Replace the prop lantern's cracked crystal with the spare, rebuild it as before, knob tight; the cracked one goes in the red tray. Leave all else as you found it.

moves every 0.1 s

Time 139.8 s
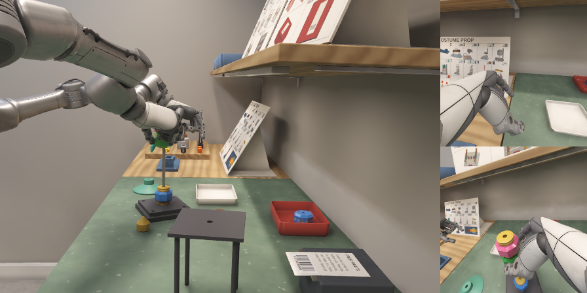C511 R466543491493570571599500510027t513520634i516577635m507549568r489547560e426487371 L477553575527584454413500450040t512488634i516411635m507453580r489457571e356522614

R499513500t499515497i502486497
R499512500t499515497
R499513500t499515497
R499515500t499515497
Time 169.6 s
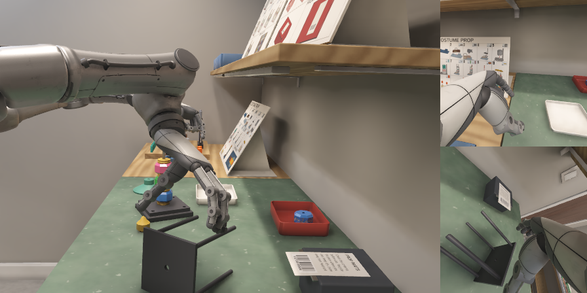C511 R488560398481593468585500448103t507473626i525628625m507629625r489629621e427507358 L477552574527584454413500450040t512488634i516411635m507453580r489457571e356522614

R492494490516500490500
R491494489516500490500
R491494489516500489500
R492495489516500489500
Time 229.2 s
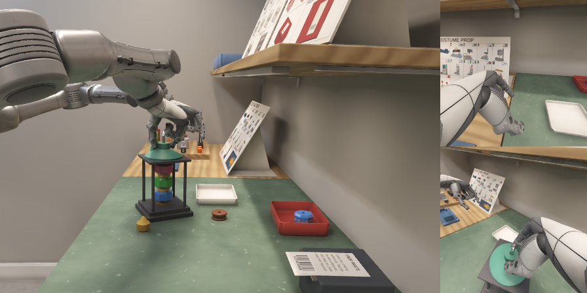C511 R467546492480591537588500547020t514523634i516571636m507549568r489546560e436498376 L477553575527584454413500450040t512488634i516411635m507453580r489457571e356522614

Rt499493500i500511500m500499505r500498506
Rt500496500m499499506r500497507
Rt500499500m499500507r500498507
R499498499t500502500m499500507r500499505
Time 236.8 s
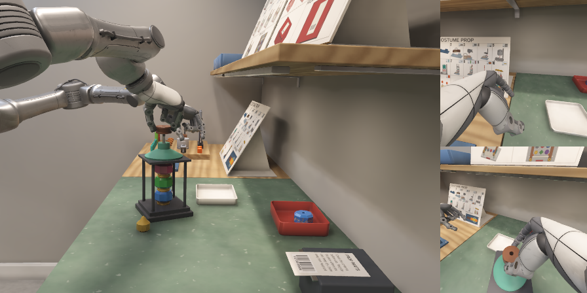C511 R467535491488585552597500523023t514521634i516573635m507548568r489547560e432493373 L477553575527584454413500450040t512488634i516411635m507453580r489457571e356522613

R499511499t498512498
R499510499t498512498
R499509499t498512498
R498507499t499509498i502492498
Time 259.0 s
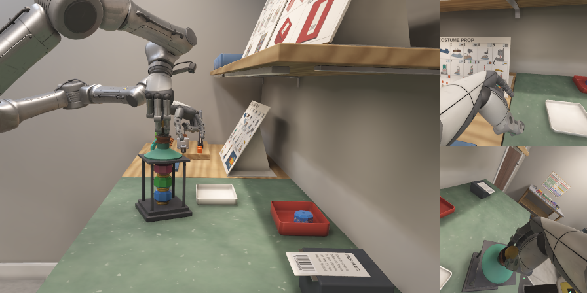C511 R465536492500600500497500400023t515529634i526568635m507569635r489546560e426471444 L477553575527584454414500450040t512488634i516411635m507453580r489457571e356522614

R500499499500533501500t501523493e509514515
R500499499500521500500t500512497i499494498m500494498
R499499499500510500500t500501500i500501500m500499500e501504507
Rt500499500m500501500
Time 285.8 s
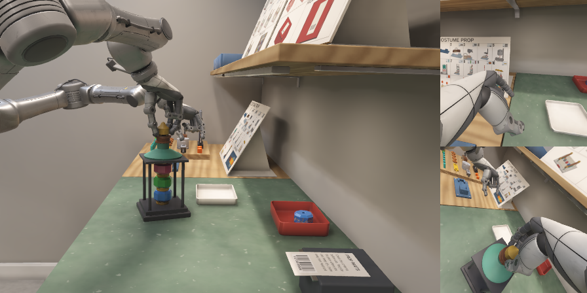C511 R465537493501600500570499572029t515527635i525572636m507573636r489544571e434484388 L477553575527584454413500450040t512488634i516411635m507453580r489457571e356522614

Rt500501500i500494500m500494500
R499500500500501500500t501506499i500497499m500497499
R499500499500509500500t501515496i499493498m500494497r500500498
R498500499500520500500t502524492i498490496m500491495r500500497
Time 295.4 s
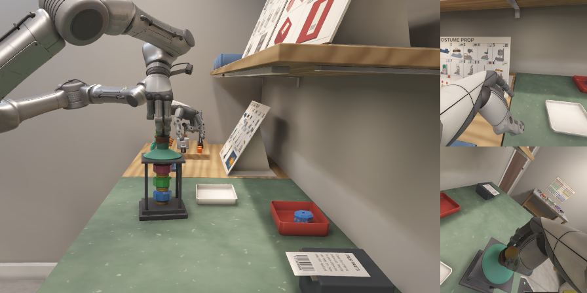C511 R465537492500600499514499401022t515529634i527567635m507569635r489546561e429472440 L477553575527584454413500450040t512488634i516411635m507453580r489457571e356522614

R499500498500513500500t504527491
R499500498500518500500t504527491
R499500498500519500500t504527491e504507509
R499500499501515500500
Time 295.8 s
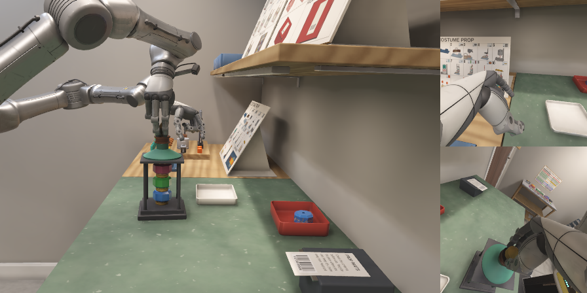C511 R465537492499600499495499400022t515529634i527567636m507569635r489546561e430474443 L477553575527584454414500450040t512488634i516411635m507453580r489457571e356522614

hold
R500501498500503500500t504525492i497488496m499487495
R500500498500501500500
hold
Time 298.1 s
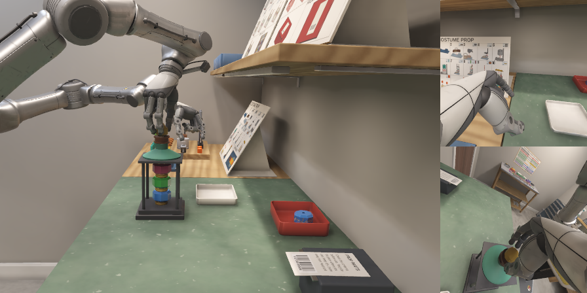C511 R465534492499600500465499406046t514520634i526581635m506582635r489544566e427472447 L477553575527584454413500450040t512488634i516411635m507453580r489457571e356522614

R498473497500499500500t499494500i499508500r500499506e477484516
R497471493501495499500t500501500i500499500m501499500e478483509
R496473487500490499500t500499500i500501500m500500499e483485497
R494477481499485500500t499496500i500504500m500504500e490487485
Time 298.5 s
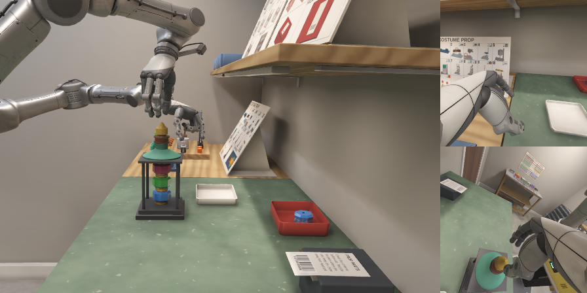C511 R464523489500600500475500403051t513517634i526585635m507585635r489543571e417464449 L477553575527584454413500450040t512488634i516411635m507453580r489457571e356522614

R492482476500483501500t499491500i500509500m500509500e495488472
R488486473500483500500t498489500i500510500m500510500r500500501e498489463
R481492467500485500500t498490500i500510500m500509500e493488458
R475497464500488500500i500506500m500506500
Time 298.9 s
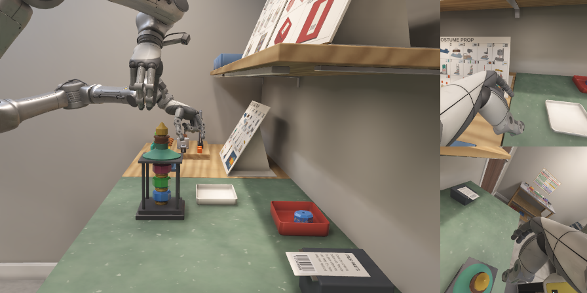C511 R458518476499600500499500400076t511505634i526597636m507597635r489543571e414458432 L477553575527584454413500450040t512488634i516411635m507453580r489457571e356522613

R477500466500489500500
R483502472499489500500
R491504480499490500500
R496503488500493501500
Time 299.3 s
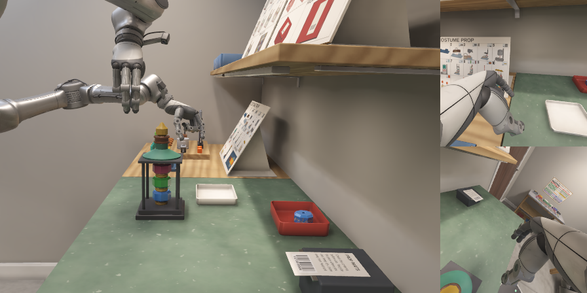C511 R453519465500600500514500401079t511503634i526598636m507599635r489543572e410454417 L477552575527584454413500450040t512488634i516411635m507453580r489457571e356522613

R498501494500497501500
hold
hold
hold
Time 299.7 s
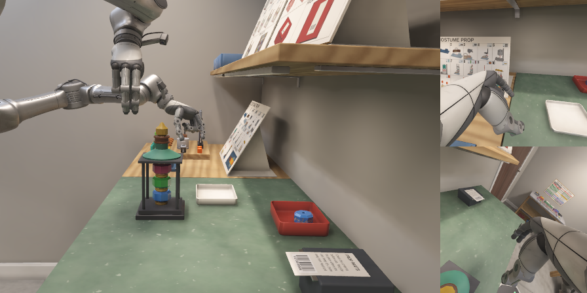C511 R452519465499600500516500401079t511503634i526598636m507599635r489543572e410454415 L477553575527584454413500450040t512488634i516411635m507453580r489457571e356522613

R499500499
hold
hold
hold
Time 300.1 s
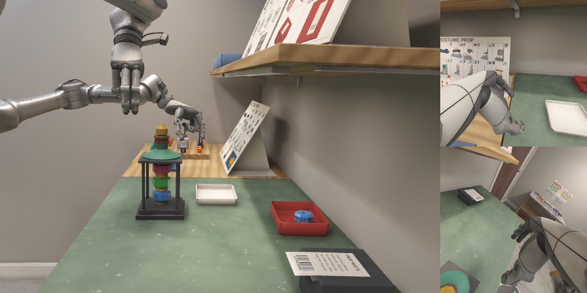C511 R452520465499600500516500401079t511503634i526598636m507599635r489543572e410454415 L477553575527584454413500450040t512488634i516411635m507453580r489457571e356522613

hold
hold
hold
hold
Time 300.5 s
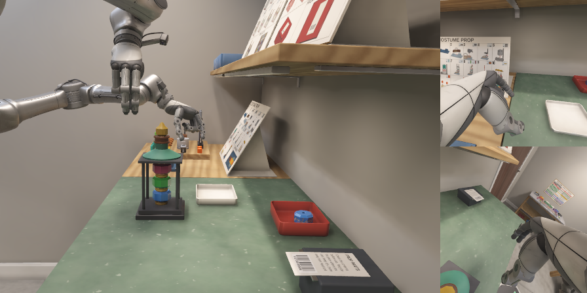C511 R452520465499600500516500401079t511503634i526598636m507599635r489543572e410454415 L477553575527584454413500450040t512488634i516411635m507453580r489457571e356522613

done
